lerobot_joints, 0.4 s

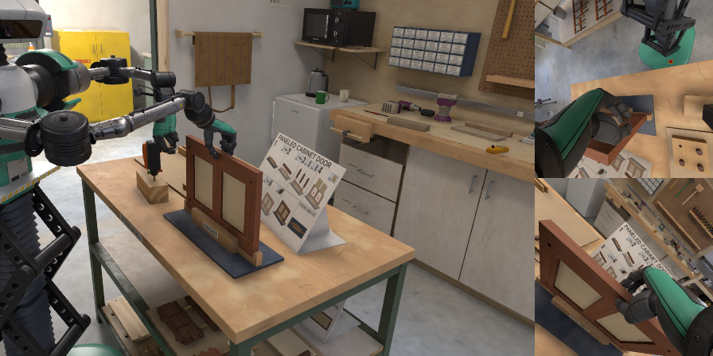R joints 83 1 -74 63 72 -58 5, 551 176 280, 5 7 -100, 57 82 8, 13, tips 20 39 121, 22 69 124, 3 65 123, -10 40 66, -21 39 60. L joints 90 83 -86 127 94 -79 -61, 362 298 251, 26 42 -87, 12 88 47, 8, tips 15 -35 124, 24 -60 125, 6 -58 125, -10 -42 57, -22 -42 51. Torso joints 378. Base. Camera 829 -1026 700, -10 93 -37, 99 13 6
{"right_j1.pos": 82.7, "right_j2.pos": 0.7, "right_j3.pos": -74.4, "right_j4.pos": 62.8, "right_j5.pos": 71.7, "right_j6.pos": -57.9, "right_j7.pos": 4.9, "right_grip.pos": 13, "right_thumb_x.pos": 20.1, "right_thumb_y.pos": 39.3, "right_thumb_z.pos": 121.1, "right_index_x.pos": 22.5, "right_index_y.pos": 68.5, "right_index_z.pos": 124.1, "right_middle_x.pos": 3.0, "right_middle_y.pos": 65.4, "right_middle_z.pos": 122.7, "right_ring_x.pos": -10.0, "right_ring_y.pos": 40.3, "right_ring_z.pos": 66.3, "right_little_x.pos": -20.9, "right_little_y.pos": 39.1, "right_little_z.pos": 59.5, "left_j1.pos": 90.5, "left_j2.pos": 83.2, "left_j3.pos": -85.9, "left_j4.pos": 126.6, "left_j5.pos": 94.4, "left_j6.pos": -79.4, "left_j7.pos": -60.7, "left_grip.pos": 9, "left_thumb_x.pos": 15.0, "left_thumb_y.pos": -35.4, "left_thumb_z.pos": 123.8, "left_index_x.pos": 24.0, "left_index_y.pos": -59.6, "left_index_z.pos": 125.2, "left_middle_x.pos": 5.7, "left_middle_y.pos": -57.6, "left_middle_z.pos": 125.0, "left_ring_x.pos": -9.9, "left_ring_y.pos": -42.4, "left_ring_z.pos": 56.9, "left_little_x.pos": -22.0, "left_little_y.pos": -41.8, "left_little_z.pos": 51.3, "t1.pos": 378.5, "forward.pos": 0.0, "left.pos": 0.0, "turn_left.pos": 0.0}

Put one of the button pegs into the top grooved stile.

{"right_j1.pos": 82.5, "right_j2.pos": 0.6, "right_j3.pos": -74.5, "right_j4.pos": 62.5, "right_j5.pos": 71.7, "right_j6.pos": -57.9, "right_j7.pos": 4.8, "right_grip.pos": 0, "right_thumb_x.pos": 22.0, "right_thumb_y.pos": 71.3, "right_thumb_z.pos": 101.7, "right_index_x.pos": 21.3, "right_index_y.pos": 50.5, "right_index_z.pos": 118.1, "right_middle_x.pos": 4.2, "right_middle_y.pos": 50.9, "right_middle_z.pos": 116.0, "right_ring_x.pos": -10.0, "right_ring_y.pos": 40.3, "right_ring_z.pos": 66.3, "right_little_x.pos": -21.4, "right_little_y.pos": 39.0, "right_little_z.pos": 58.9, "left_j1.pos": 86.0, "left_j2.pos": 72.3, "left_j3.pos": -95.4, "left_j4.pos": 131.2, "left_j5.pos": 66.8, "left_j6.pos": -65.6, "left_j7.pos": -33.0, "left_grip.pos": 0, "left_thumb_x.pos": 15.0, "left_thumb_y.pos": -43.0, "left_thumb_z.pos": 121.3, "left_index_x.pos": 23.0, "left_index_y.pos": -55.1, "left_index_z.pos": 123.7, "left_middle_x.pos": 5.7, "left_middle_y.pos": -54.7, "left_middle_z.pos": 123.5, "left_ring_x.pos": -10.2, "left_ring_y.pos": -42.8, "left_ring_z.pos": 56.5, "left_little_x.pos": -21.7, "left_little_y.pos": -41.8, "left_little_z.pos": 51.2, "t1.pos": 378.9, "forward.pos": -0.1, "left.pos": 0.1, "turn_left.pos": 0.0}
